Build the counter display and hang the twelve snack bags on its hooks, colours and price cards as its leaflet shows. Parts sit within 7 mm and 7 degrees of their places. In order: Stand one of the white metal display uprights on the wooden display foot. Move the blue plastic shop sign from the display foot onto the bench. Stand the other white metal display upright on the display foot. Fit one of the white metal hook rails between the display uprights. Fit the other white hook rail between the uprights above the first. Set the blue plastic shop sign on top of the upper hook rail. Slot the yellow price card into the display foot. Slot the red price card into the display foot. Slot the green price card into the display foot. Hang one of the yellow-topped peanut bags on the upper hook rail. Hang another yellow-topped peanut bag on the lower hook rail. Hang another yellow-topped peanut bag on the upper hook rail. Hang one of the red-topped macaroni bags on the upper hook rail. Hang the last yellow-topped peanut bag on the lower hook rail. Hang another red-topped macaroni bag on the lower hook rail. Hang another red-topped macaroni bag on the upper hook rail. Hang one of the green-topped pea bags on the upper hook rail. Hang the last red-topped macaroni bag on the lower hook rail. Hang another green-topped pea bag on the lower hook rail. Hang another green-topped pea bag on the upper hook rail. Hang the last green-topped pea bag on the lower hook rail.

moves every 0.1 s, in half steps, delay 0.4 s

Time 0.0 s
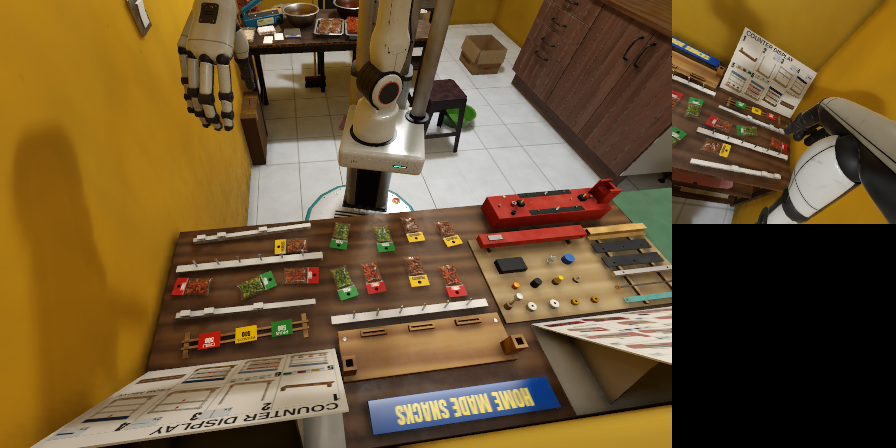C552 R444595408500600500486500401137t521485675i530648677m506649678r482650673l460647646e537535485

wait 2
Ri501500500m501500500r500485502l500497502
Ri503500500m502500500r501441491l502469509
Ri503500500m503500500r502417458l509424494
Rr503432425l510415454
Rr502471436l506448436
Rr501495468l501487452
Rl500501483
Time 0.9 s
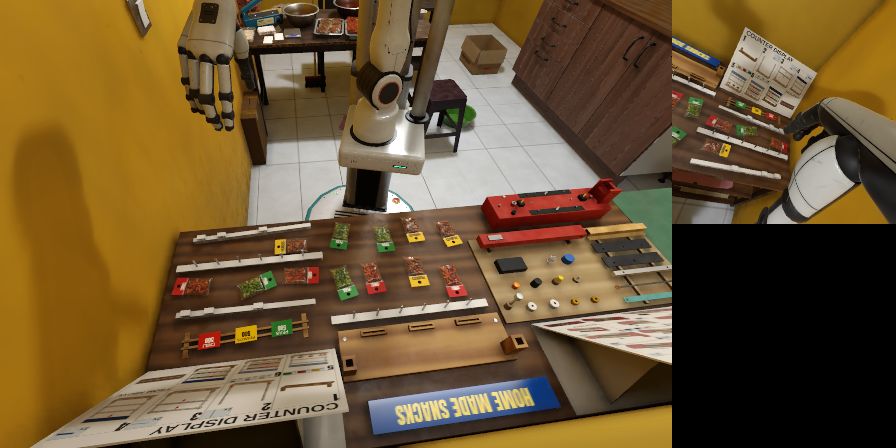C552 R444595408500600500485500401137t521485675i532648677m507649678r483605669l462624654e537535485

Ri501498501r501500497l501502492
R501504499503500503500t500506501i501491501m500494500
R501510499508500506500t500511502i500486501m500488500
R502516496512500510500t500512501i500489500m500488500
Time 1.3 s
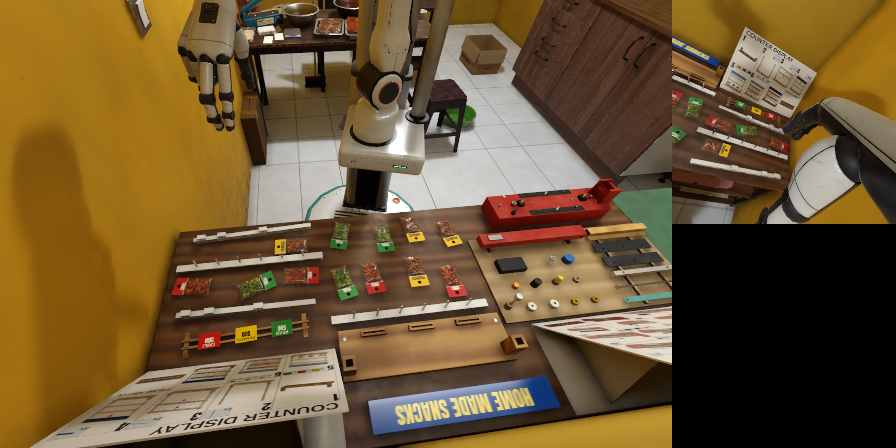C552 R444595408500600500485500401137t521484675i533648677m509649678r485557596l469554590e537535485

R500522494515500513500t500512500i500490500m500488500
R494536497519502518500t500510500i500489500m500488500
R486552502523504522500t500511500i500489500m500488500
R476558503524504527500t500511500i500490500m500488500
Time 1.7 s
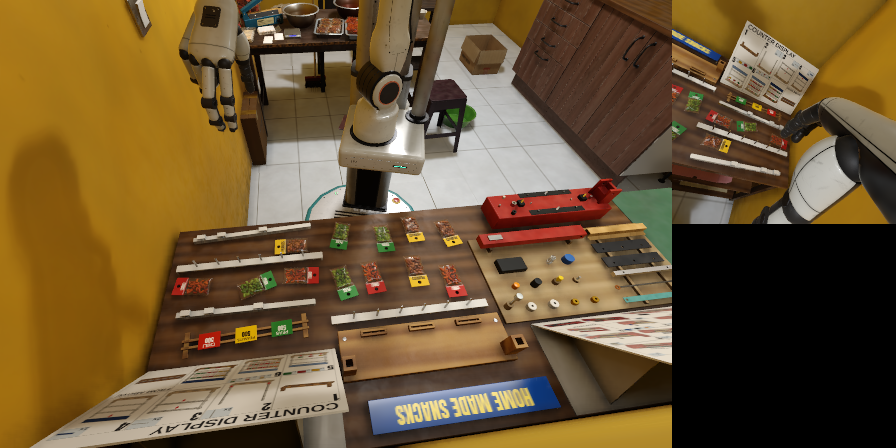C552 R444597408497600504485504401124t521493677i533636678m509640678r486557594l470556585e538535485

R469558501523504531500t500510500i500489500m500488500
R465556500520502533500t500510500i500489500m500488500
R460554498515502535500t500510500i500489500m500488500
R457550491511498536500t500510500i500488500m500488500
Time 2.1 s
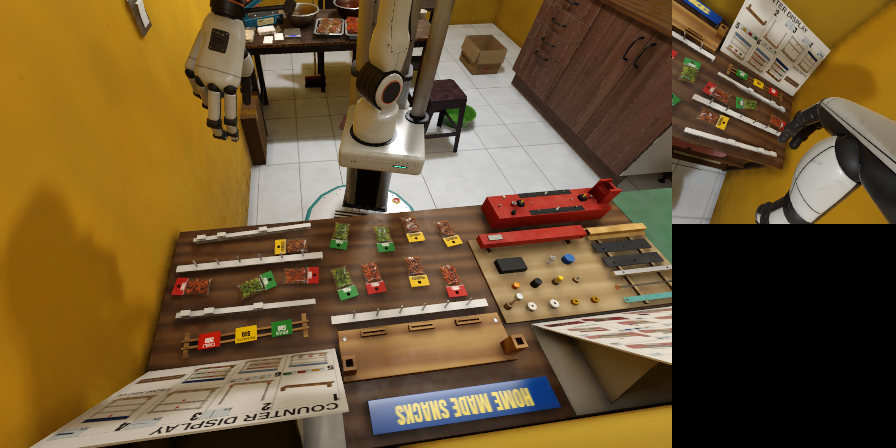C552 R442605408485597517482515403099t521505677i534624678m509626678r486557594l470556585e538535486

R456544481507494537500t500510500i500487500m500488500
R459542470501492534500t500510500i500487500m500488500
R465540462497488530500t500510500i500494500m500488500
R472540455492484527500t500511500i500493500m500495500
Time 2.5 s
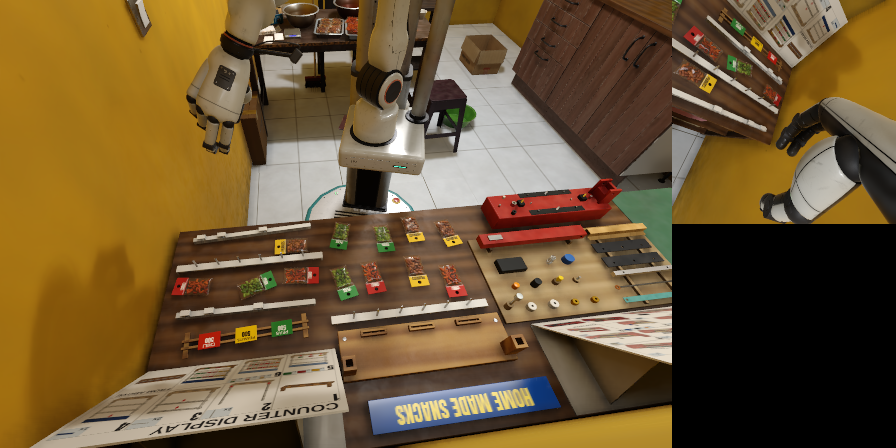C552 R431618408461586534474525407067t522520677i534608678m509609678r486557594l470556585e536535486

R478540449489480524500t500511500m500496500
R488538446487478515500t500503499i500495499m500497499l500500499
R497538446485478508500t501511497i499493498m500492498r499501496l500500497
R504538451486480502500t500501500i500500499m500499500r499500500l500499500
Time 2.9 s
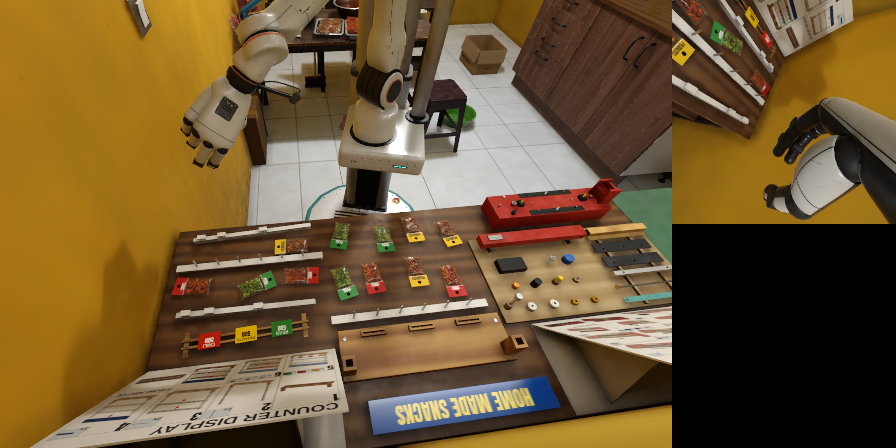C552 R421627401441574531474519405040t521533677i534595678m509593678r486557594l470556585e532535483

R512542454486480497500t500507499i500498500m500499500r500500499l500500499
R515542460486480494500t499496501i501504501m500503501r500500502l501500502
R513536469490484492500t499499501
R512528481493488490500
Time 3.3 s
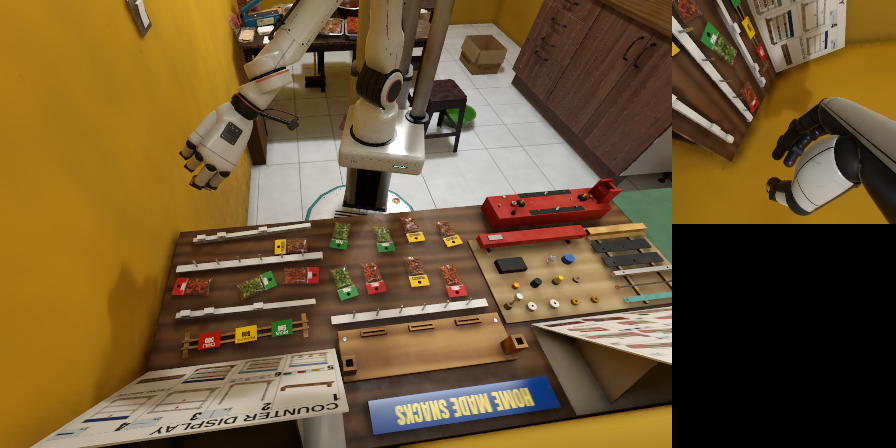C552 R418635388431570515487509401022t522544675i533587677m509587677r486557592l470556583e528535478

R513524488495490488500m500501500
R515524489495490488500
R513526485495490488500
R522538483497488481500
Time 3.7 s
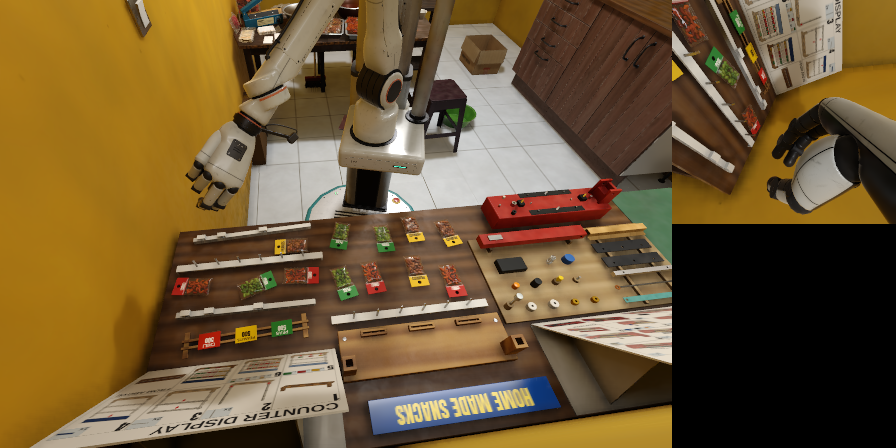C552 R422643379433574501500502400027t521542677i534590678m509590678r486557593l470555585e523536473

R529550482496484474500
R532552487497486467500
R529546496499488466500
R525544507502490463500
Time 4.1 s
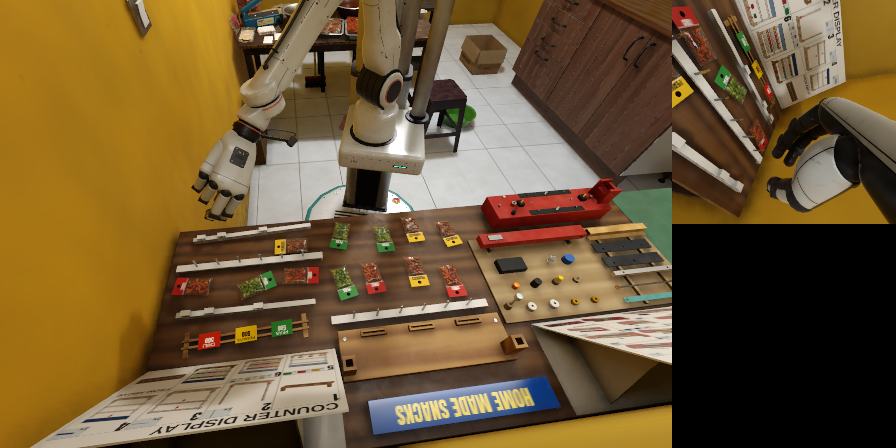C552 R425650375440580494508498400027t521542677i534591678m509591678r486557594l470555585e519537470

R519540512503492462500
R512534516507494464500
R505530523509496465500
R496524525510500469500
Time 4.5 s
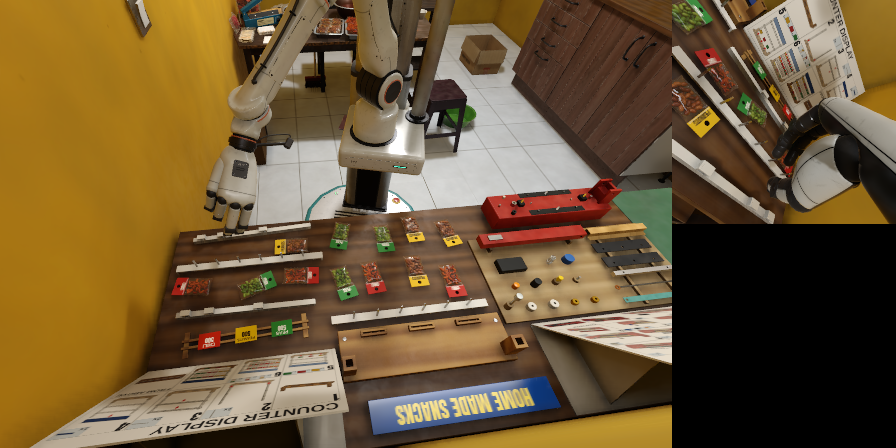C552 R433662372461591488517495402027t521543677i534591678m509591678r486557594l470555585e512540465

R490518522510502475500
R488512516508502482500
R488508514506502489500
R494504508503500494500
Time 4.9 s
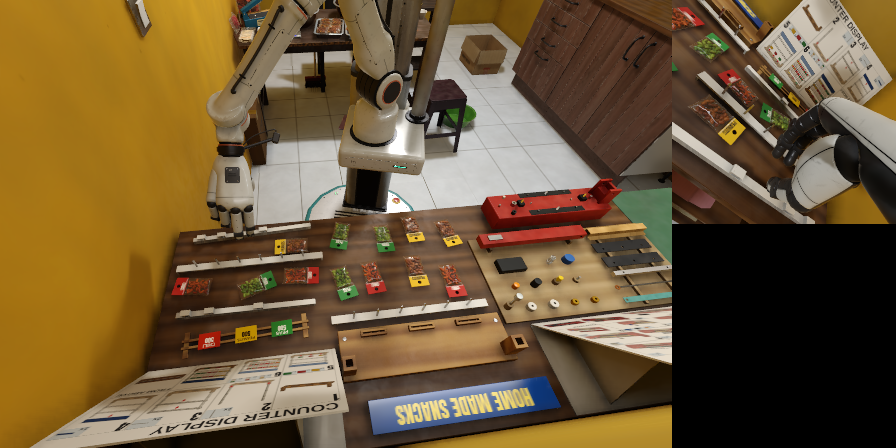C552 R437670377487599493520496402027t521543677i534591678m509591678r486557594l470555585e501544461

R500500503501500499500
hold
hold
hold
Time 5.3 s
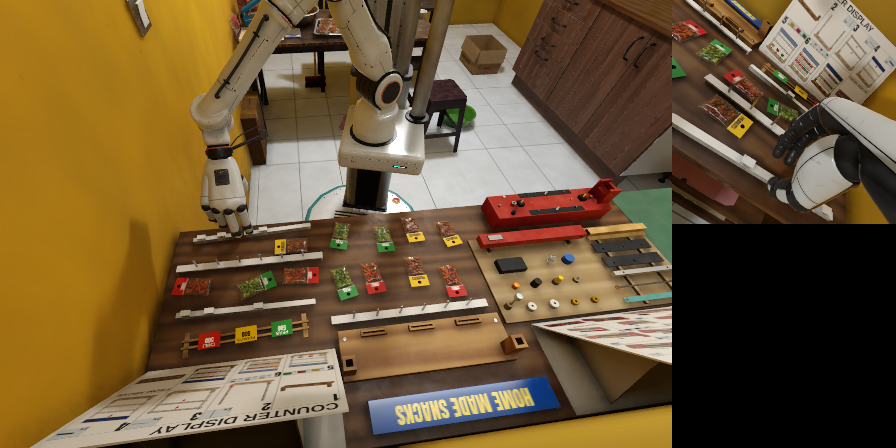C552 R435673381499600499519500402027t521543677i534591678m509591678r486557594l470555585e494548458

hold
hold
R503496500
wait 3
R500518503
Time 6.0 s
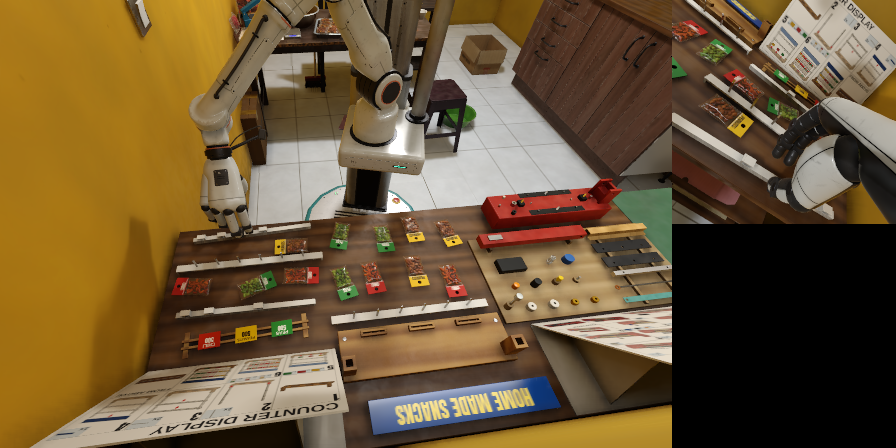C552 R435673381499600500519500402027t521543677i534591678m509591678r486557594l470555585e494548458

R499538501
R500544500
R500536500
R501526501
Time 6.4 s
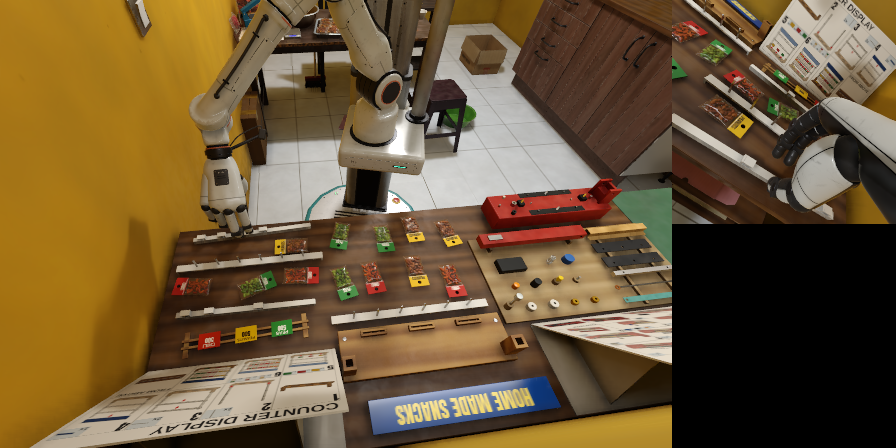C552 R435673381499600500519500402027t521543677i534591678m509591678r486557594l470555585e494548458

R501518501
hold
hold
Rt500504500i500497500m500498500
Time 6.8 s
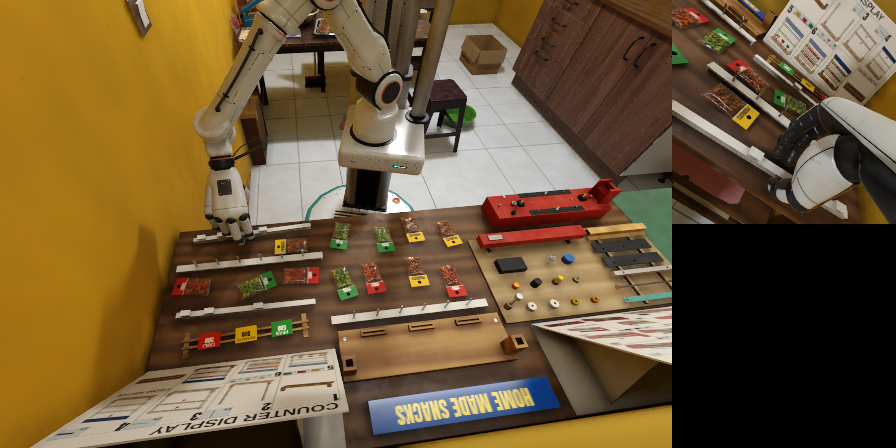C552 R435681381500600500519500402027t521543677i534591678m509591678r486557594l470555585e490551456

Rt500506500i500495500m500495500
Ri500495500
R503504500t500507499i500495500m500495500
Rt500507499i500495500m500495500
Rt500507499i500495500m500495500
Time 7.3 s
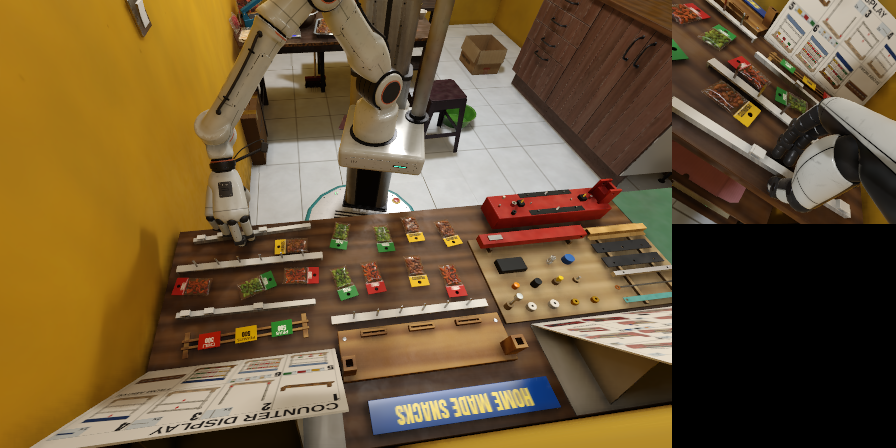C552 R434683381499600500519500402026t521543677i534590678m509590678r486557594l470555585e489552455

Rt500506500i499494500m500495500
Rt500502500i499499500m501500500
Rt501506498i499498499m500499499r500500499l500500499
Rt501511496i499496498m500497498r500500496l500500496
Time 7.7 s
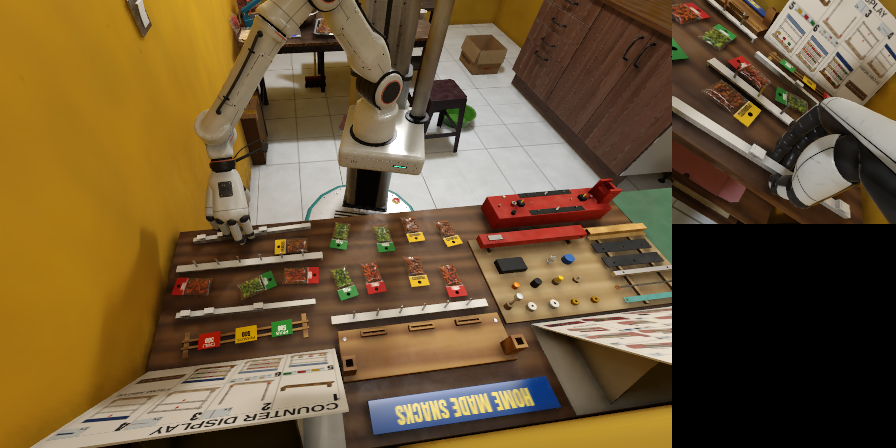C552 R434683381499600500519500402015t521547677i534584678m509584678r486557594l470555585e489552455

Rt501515495i499494497m499495497l501500496
R503496500t501513496i499494498r500500496l501501496
R503486500t501513496m500494498r500500496l501501496
R501474501m500494498r500501496
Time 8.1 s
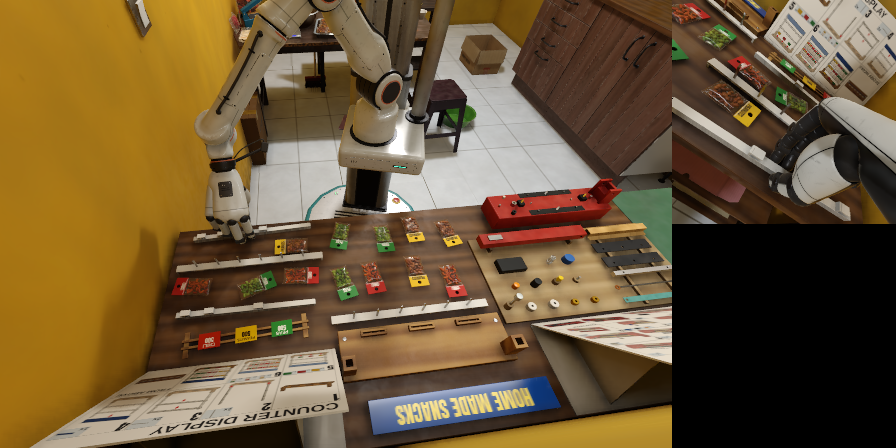C552 R434683381499600500519500402012t521548677i534581678m509582678r486557593l470555585e489552455

R501464499499500501500i499493498r500501496l500501497
R506446489494494503500r500501496l500501497
R513428475491488505500
R520424460487480509500r500501496l500501497
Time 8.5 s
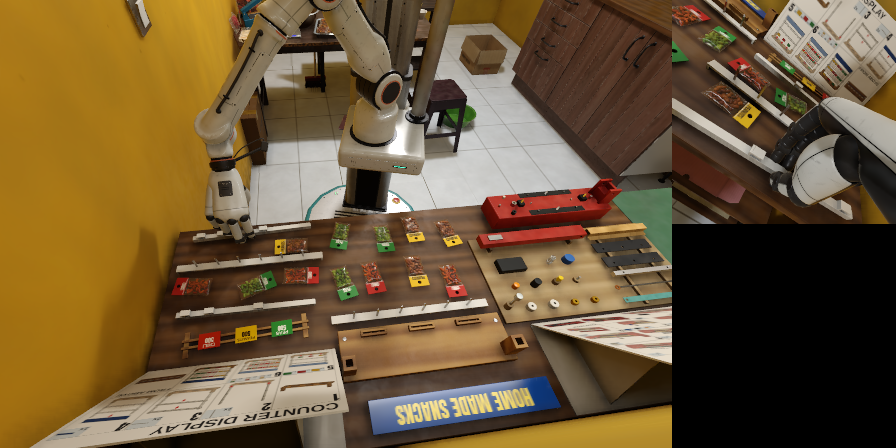C552 R435682381499600500519500402010t521551676i534581678m509581677r486557588l470556579e490551456

R529432446483474510500
R534442442481472512500
R535446441481472512500r499502498l500501499
R538452441478472512500
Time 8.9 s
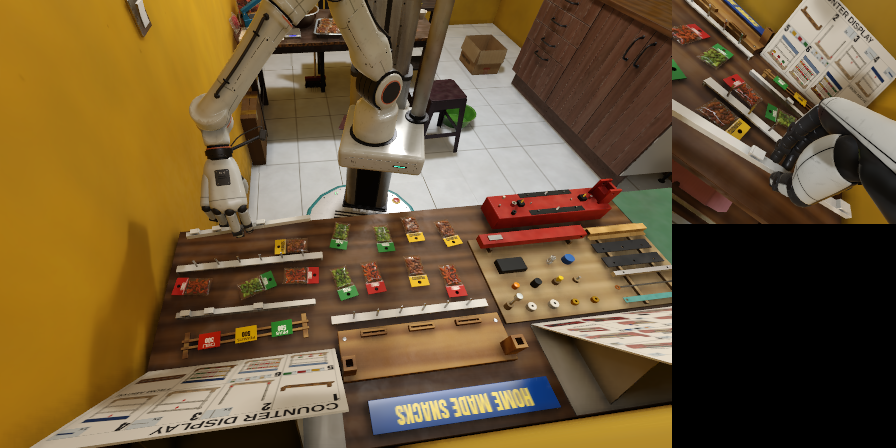C552 R436671378497600496523497403009t521551676i534581678m509581678r486558583l470558575e495548458

R540456440477472510500
R541458441477472510500
R542460443478472512500
R545462443477472513500
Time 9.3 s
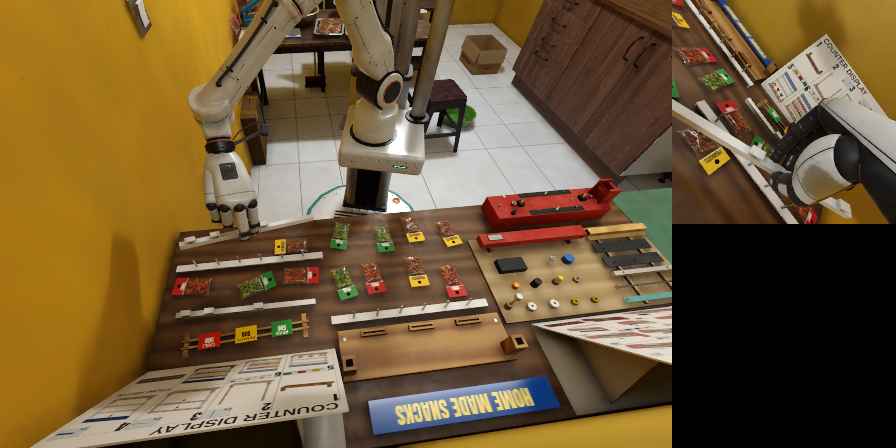C552 R443656363489597479546486412009t521551676i534581678m509581678r486560580l469559573e500545458

R545464443475474512500
R548466443475474512500
R548468446475474512500
R549468447475476512500
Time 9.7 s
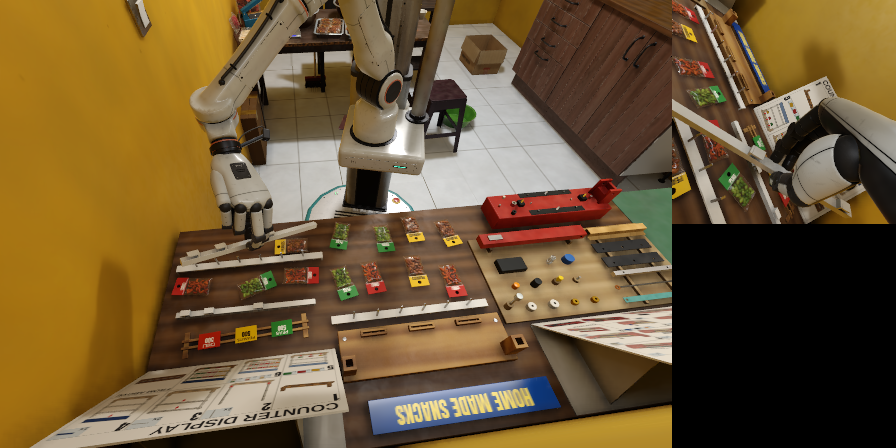C552 R453647349486591462565479427009t521551676i534581678m509581678r486560579l469559573e503545457

R549466447473476511500
R549468447473476511500
R551470449473478511500
R552470450473478511500
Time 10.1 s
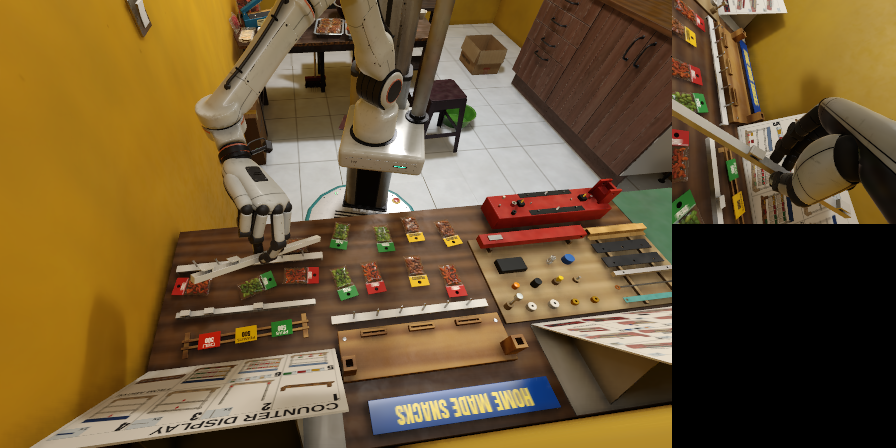C552 R462640337487583446578475443009t521551676i534581678m509581678r486560579l469559573e504545454

R550470451471478513500
R549470453471480513500
R550472454471482513500
R550474457471482513500
